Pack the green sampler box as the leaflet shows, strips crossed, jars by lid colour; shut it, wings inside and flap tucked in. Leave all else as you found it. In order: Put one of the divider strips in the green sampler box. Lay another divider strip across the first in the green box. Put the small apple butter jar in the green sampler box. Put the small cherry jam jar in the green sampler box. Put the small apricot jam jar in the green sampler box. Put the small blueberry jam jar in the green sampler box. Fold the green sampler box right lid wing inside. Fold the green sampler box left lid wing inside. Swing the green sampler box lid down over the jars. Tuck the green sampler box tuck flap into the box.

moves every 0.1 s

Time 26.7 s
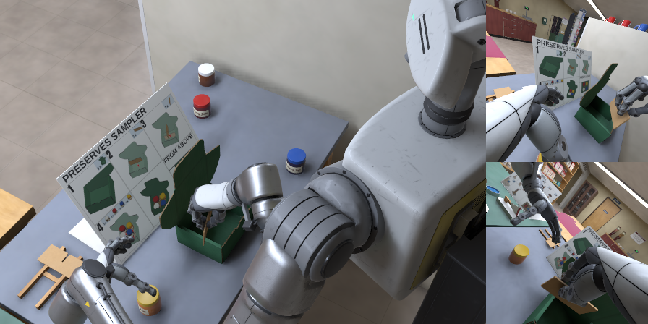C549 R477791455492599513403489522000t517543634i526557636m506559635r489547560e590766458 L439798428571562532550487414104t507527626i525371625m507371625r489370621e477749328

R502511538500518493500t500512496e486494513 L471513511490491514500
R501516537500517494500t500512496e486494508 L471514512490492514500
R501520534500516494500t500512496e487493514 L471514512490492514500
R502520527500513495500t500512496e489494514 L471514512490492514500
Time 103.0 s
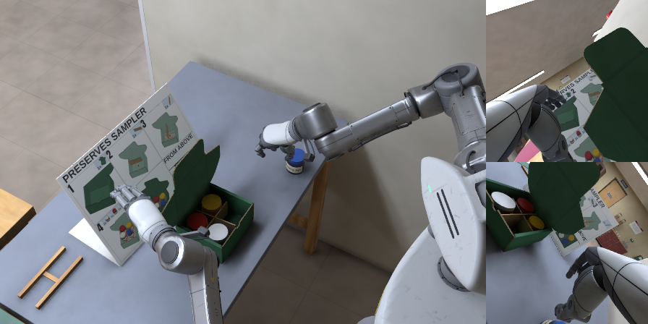C549 R523809524507597522403501526035t513515634i516586635m507547580r489544571e628730505 L434793461458577549550564442104t508516630i525381631m506381632r489380628e492796341

R535501525489513499500
R533501523490513499500
R526500519492511499500
R519500513494507499500
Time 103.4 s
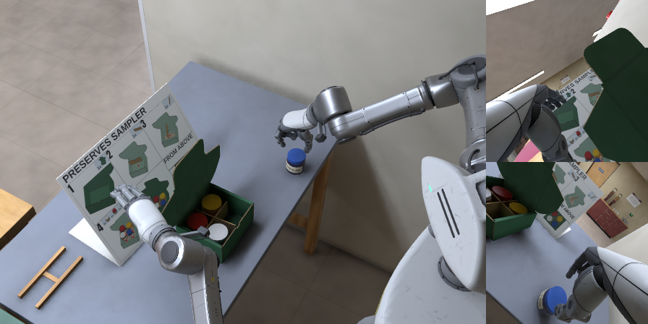C549 R536811534510599505410507542035t513515634i516586635m507547580r489544571e635724504 L434793461458577549550564442104t508516630i525381631m506381632r489380628e492796341

R509499506497504499500
R503498501
hold
hold
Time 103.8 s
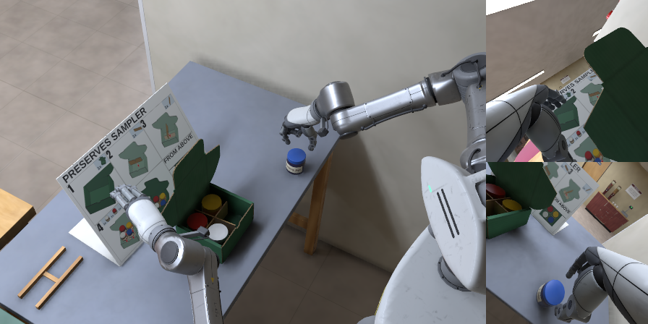C549 R539811536511599502411509545035t513515634i516586635m507547580r489544571e636723504 L434793461458577549550564442104t508516630i525381631m506381632r489380628e492796341

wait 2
R500499498 L500498498
R499499497
hold
L500499498
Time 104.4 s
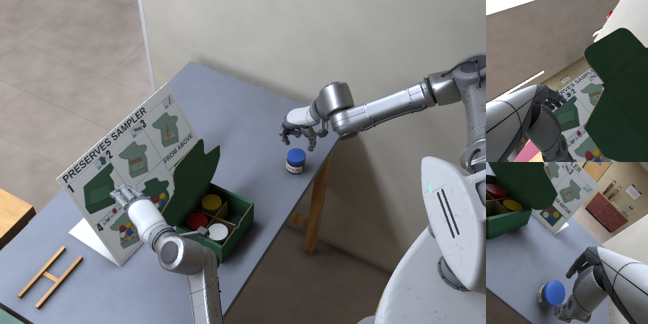C549 R539811535511599502411509545035t513515634i516586635m507547580r489544571e636723504 L434793461458577549550564442104t508516630i525381631m506381632r489380628e492795341

hold
hold
R500507500t499497500i500504500
R499516501t499493500i500508500
R499521501
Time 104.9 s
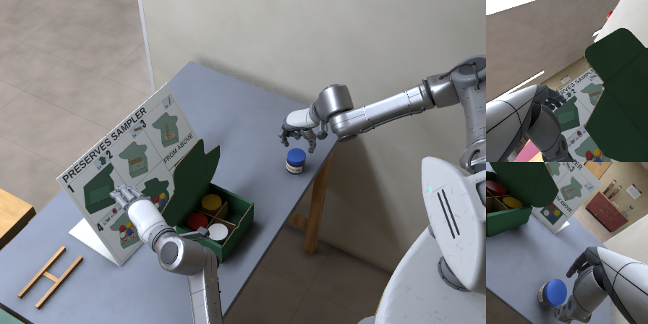C549 R538814536511599502411509545040t512512634i516590635m507547580r489544571e635726504 L434793461458577549550564442104t508516630i525381631m506381632r489380628e492796341

R499520500
R500517499
R500513498
R500507499
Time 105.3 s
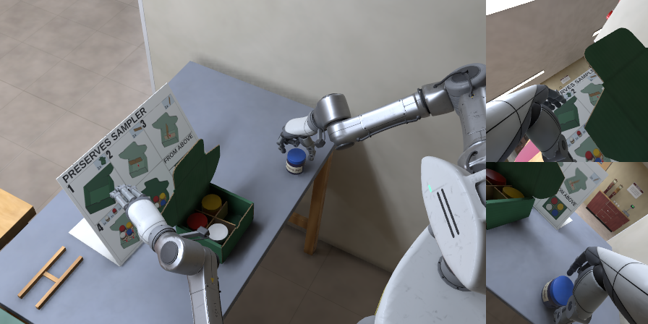C549 R538822536511599502411509545046t512508634i516593635m507547580r489544571e633731504 L434793461458577549550564442104t508516630i525381631m506381632r489380628e492795341

hold
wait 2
Rt500502500i500497500
Rt501505500i501493500
Rt501508500i500490500
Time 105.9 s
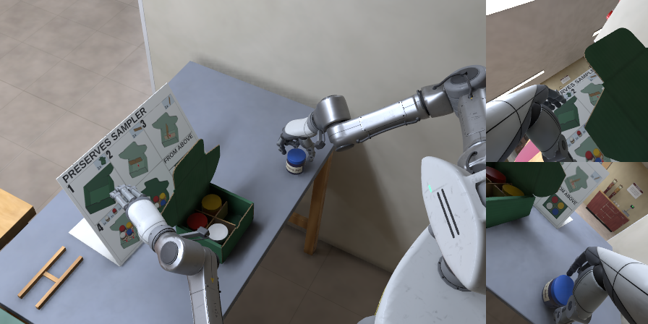C549 R538823536511599502411509545042t512510634i516590635m507547580r489544571e633732504 L434793461458577549550564442104t508516630i525381631m506381632r489380628e492796341

Rt501509500i500489500
Rt502509500i500495500
Rt499498500i500499500
Rt500504499i501493499m500500498r500500499
Rt500511499i502486498m500500496r500500497
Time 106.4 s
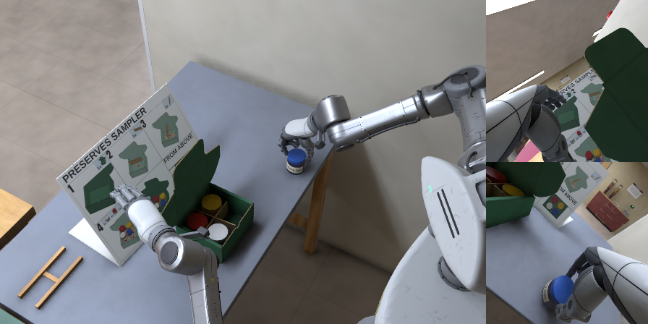C549 R538823536511599502411509545033t513516634i516582635m507547579r489544570e633732504 L434793461458577549550564442104t508516630i525381631m506381632r489380628e492795341

Rt501515498i502484497
Rt501518498i502482497m500500497r500500497
R500492497t501519497m500500497r500500497
R499480497500499500500t501518497m500500497r500500497e499486503
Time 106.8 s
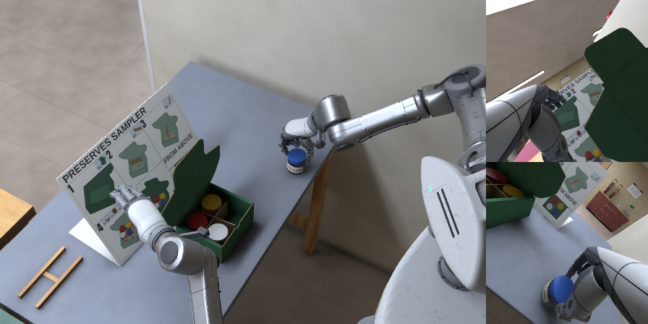C549 R538821536511599502411509545031t513516634i517581635m507547575r489544566e633731504 L434793461458577549550564442104t508516630i525381631m506381632r489380628e492796341

R491472490500496500500t501518497m500500497r500501497e497481504
R480471478500491500500t501517497m500500497r500501497e490484505
R471476466500486500500t501517497i501482496m500500497r500501497
R467479461500484500500t501517497m500500497r500501497
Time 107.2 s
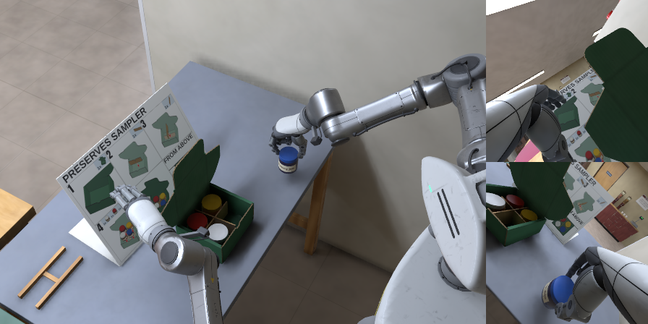C549 R529811526511599504405509531031t513517634i516581635m507547571r489545562e631725505 L434793461458577549550564442104t508516630i525381631m506381632r489380628e492796341

R465481460500483500500t501517497m500501497
R465480460500483500500t502518498r500501499
R465479460500483500500t502518498m500501499
R465479459500483500500t501518498m500501499e469493504
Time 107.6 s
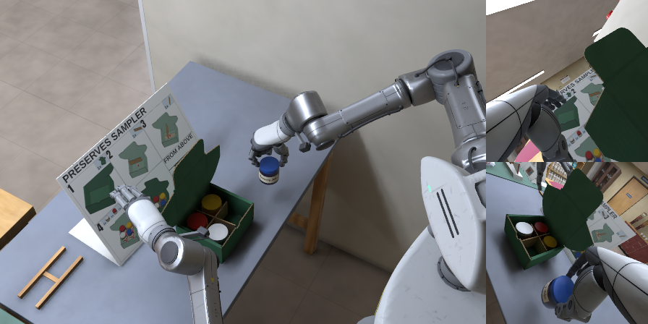C549 R514803509509599507401509507032t513516634i516581635m507548568r489546561e621723507 L434793461458577549550564442104t508516630i525381631m506381632r489380628e492796341

R465481459500483500500t502518497e466493503
R464483459499483500500t502518497e463494502
R465488459499484500500t502518497e460499500
R466494460500484500500t501518497e460502498
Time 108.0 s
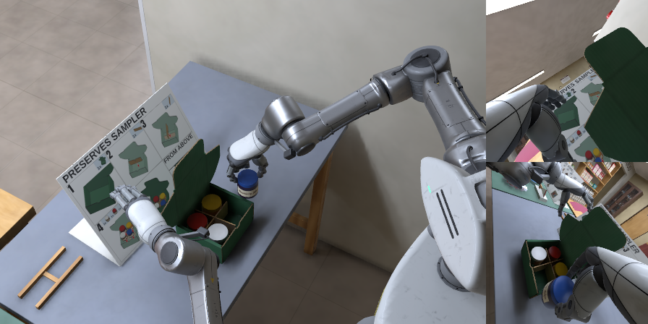C549 R500798492508599509402509482032t513516634i516581635m507549568r489546561e606721508 L434793461458577549550564442104t508516630i525381631m506381632r489380628e492796341

R471499465500486500500t501518497e465502497
R479502474500489500500t501518497
R487501484500493501500t501518497
Rt501518497
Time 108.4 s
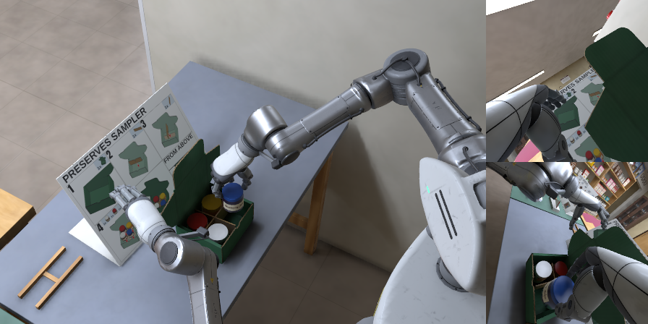C549 R491799483506599510406509468032t513516634i516581635m507549568r489546561e595722506 L434793461459577549550564442104t508516630i525381631m506381632r489380628e492796341

Rt501518497
Rt501518497
Rt501518497 L500499499
R500505499t501518497 Lt500496502i500503502m500503502r500503502
